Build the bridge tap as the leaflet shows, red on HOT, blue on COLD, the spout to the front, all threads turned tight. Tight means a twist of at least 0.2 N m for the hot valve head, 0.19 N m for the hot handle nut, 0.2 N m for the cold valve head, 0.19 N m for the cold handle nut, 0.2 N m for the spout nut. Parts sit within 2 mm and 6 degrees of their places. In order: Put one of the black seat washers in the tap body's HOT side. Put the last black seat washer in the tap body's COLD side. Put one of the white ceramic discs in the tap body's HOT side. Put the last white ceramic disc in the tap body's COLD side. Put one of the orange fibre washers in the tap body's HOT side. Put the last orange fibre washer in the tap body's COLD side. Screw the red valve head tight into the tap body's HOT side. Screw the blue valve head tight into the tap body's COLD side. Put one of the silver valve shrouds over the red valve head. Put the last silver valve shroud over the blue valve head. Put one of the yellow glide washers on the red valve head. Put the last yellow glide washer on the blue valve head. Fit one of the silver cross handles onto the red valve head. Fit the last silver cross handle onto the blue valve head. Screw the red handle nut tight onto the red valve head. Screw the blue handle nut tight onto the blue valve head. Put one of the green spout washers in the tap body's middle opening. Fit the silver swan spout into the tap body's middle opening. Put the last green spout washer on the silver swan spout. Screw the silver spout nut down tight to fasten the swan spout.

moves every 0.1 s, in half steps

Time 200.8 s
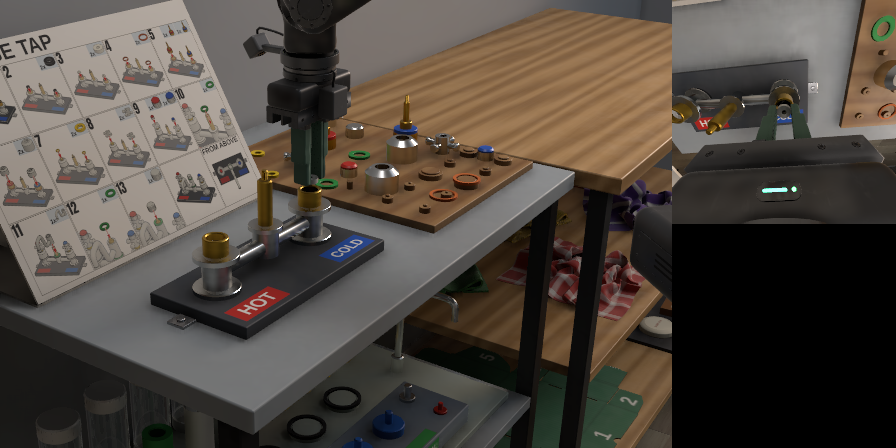C524 R491614545500600500557500582020e561496531

hold
hold
hold
R501498504
hold
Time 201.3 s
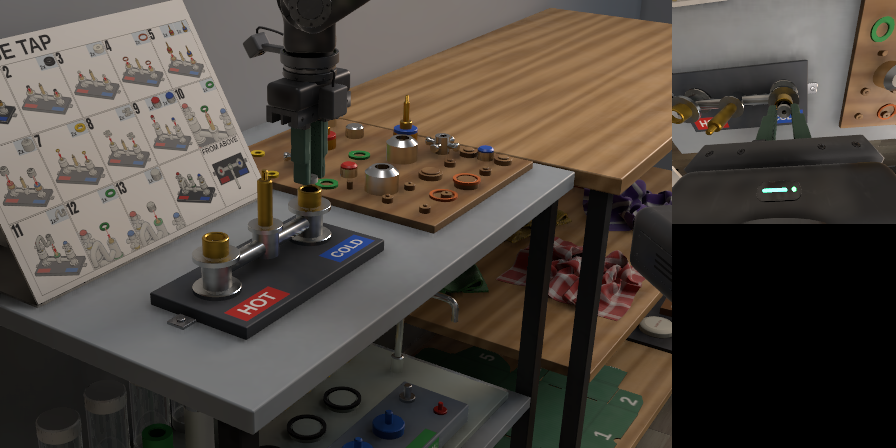C524 R490614546500600500557500582020e561496531

hold
hold
R502504499
R502508499
R502512499
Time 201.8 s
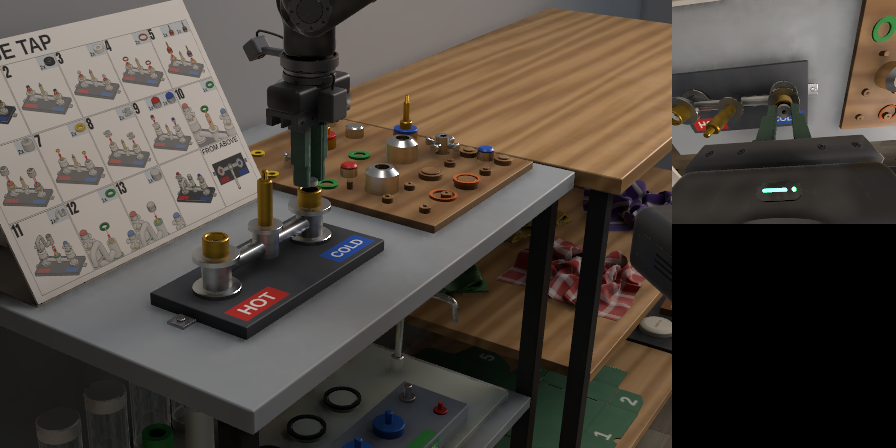C524 R490615546500600500557500582020e561497531

R502514499500500500510
hold
R503502501
hold
hold
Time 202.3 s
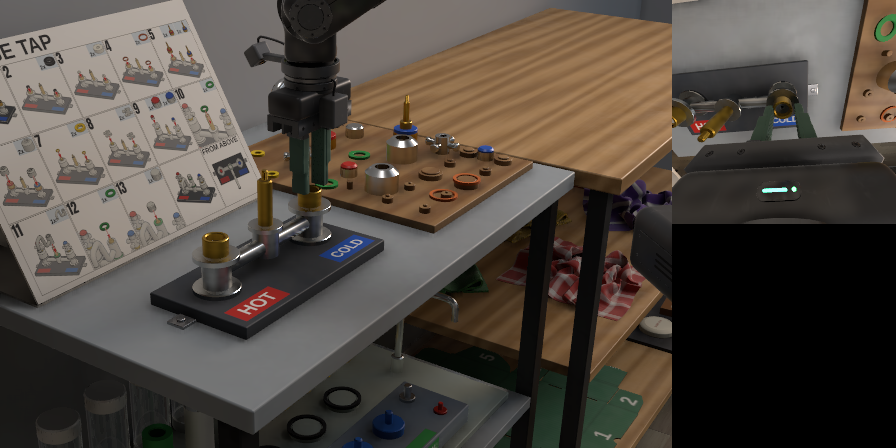C524 R491617546500600500557500582029e560498531

hold
hold
hold
R508484504498496501500
R519472515498490501500
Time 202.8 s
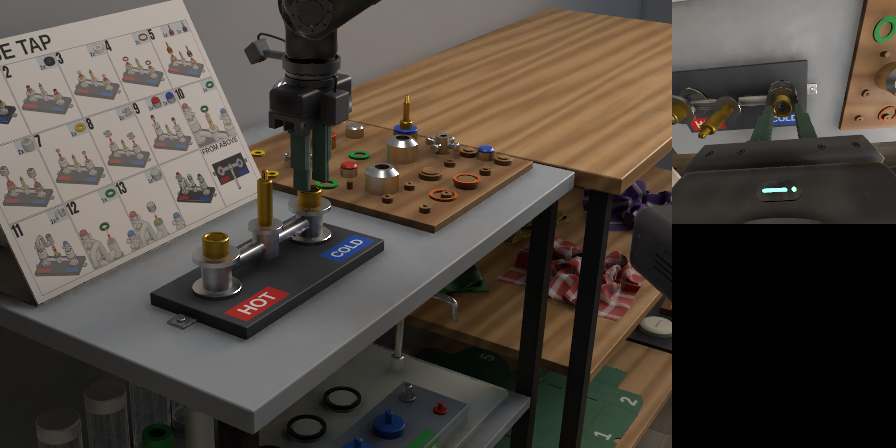C524 R492615546500600500555500584030e561497532

R545474536500484500500
R567490553500478500500
R576502562500474500500
R578510564500472500522
R578516564500472500500
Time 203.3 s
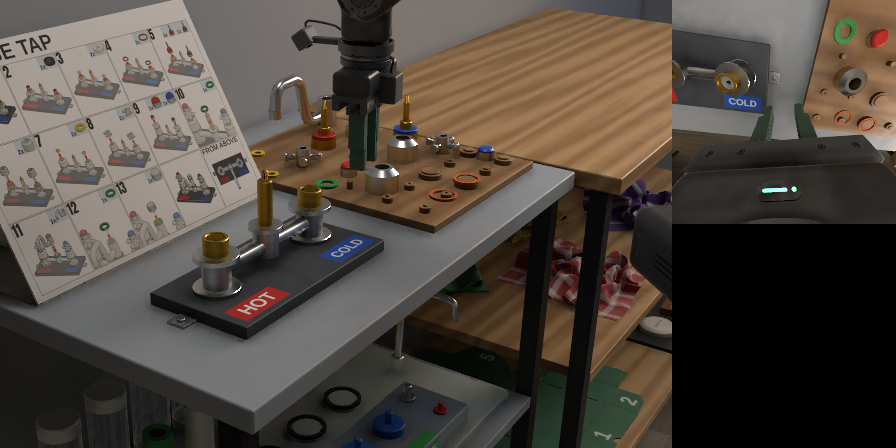C524 R510614561500600499535501594030e570490538

R580518563502474499500
R578520564502474499500
R578522562500474500500
R575528560500474500500
R572532557502474499500
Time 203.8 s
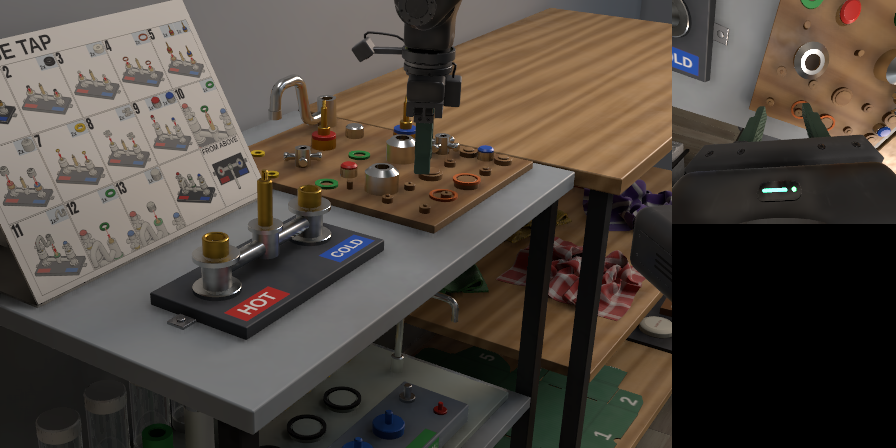C524 R530621578500600499510501599052e576487548

R555536543502476499500
R536536527500480500500
R519524513
hold
hold
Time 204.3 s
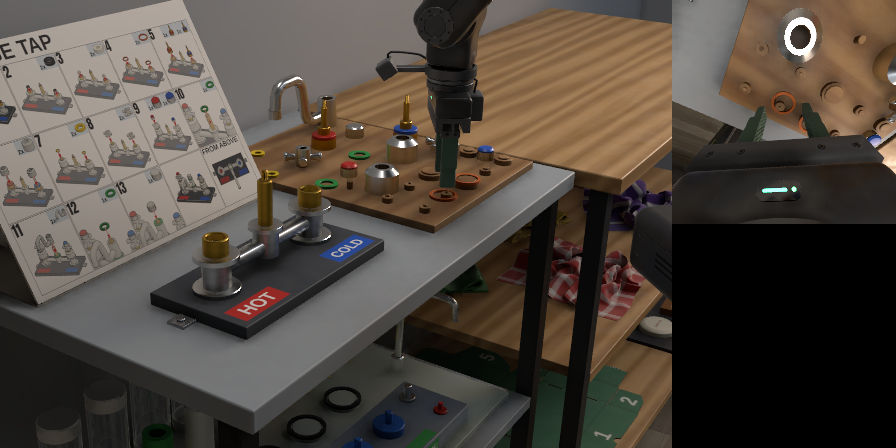C524 R537627584500600500499500600052e574489554

hold
hold
hold
hold
R501500497
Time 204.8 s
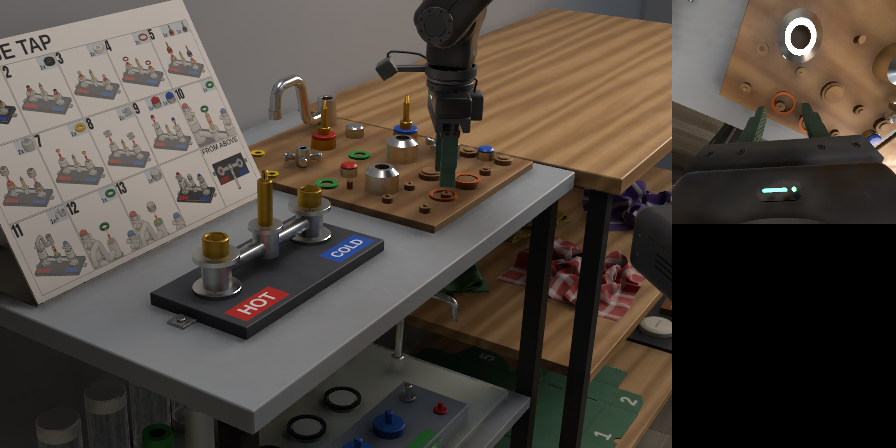C524 R537627584500600500499500600052e574489554

hold
hold
hold
R502518499
R501536502
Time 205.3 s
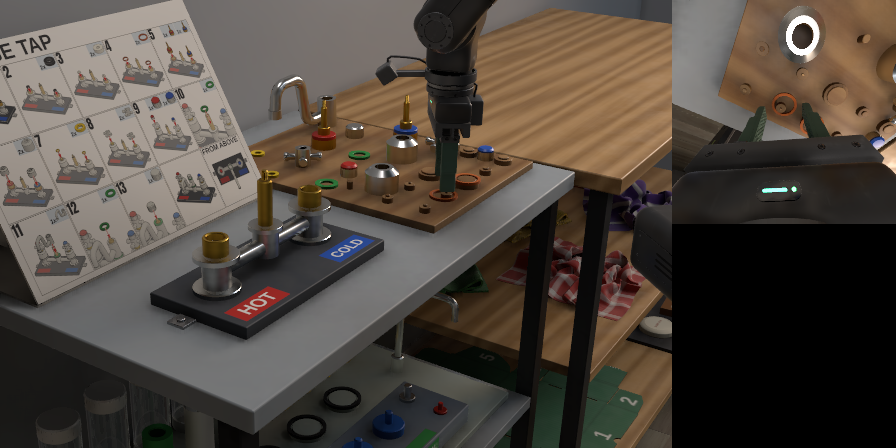C524 R537630583500600500499500600052e573490554

R501532502
R502518499
hold
R502502499
R500498500501498502494
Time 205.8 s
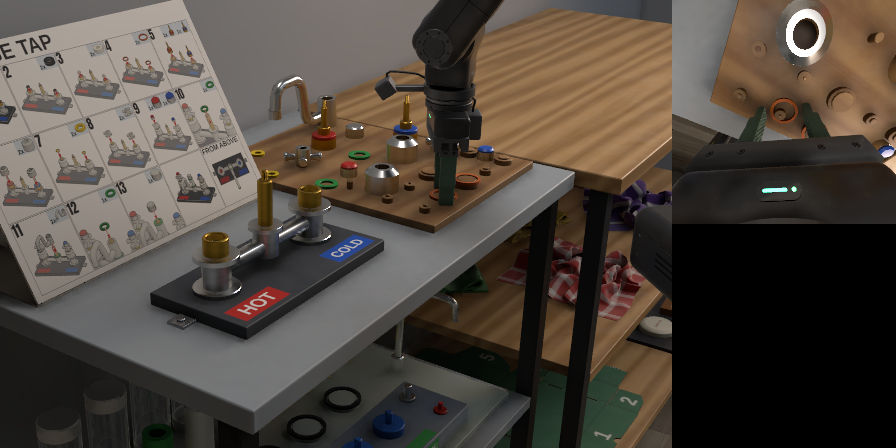C524 R537634584500600500499500600052e569493555

hold
R502500499500500500500
hold
R502498499500500500494
hold
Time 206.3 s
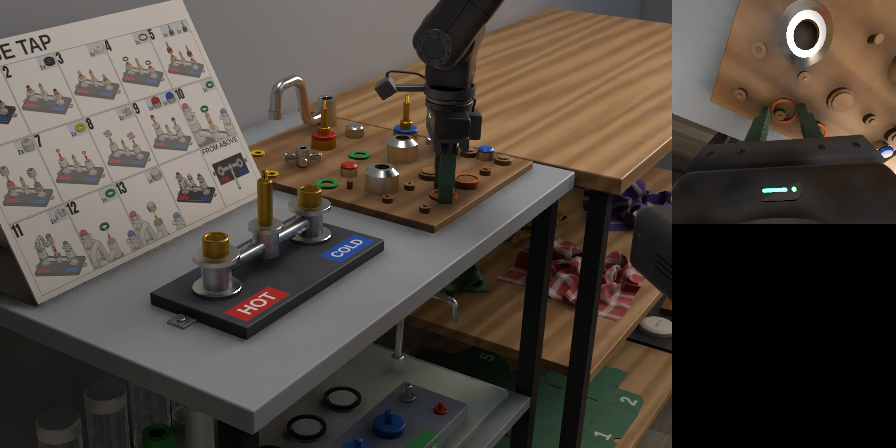C524 R537634584500600500498500600040e569493555

R502498499500500500494
hold
R502500499500500500494
hold
hold
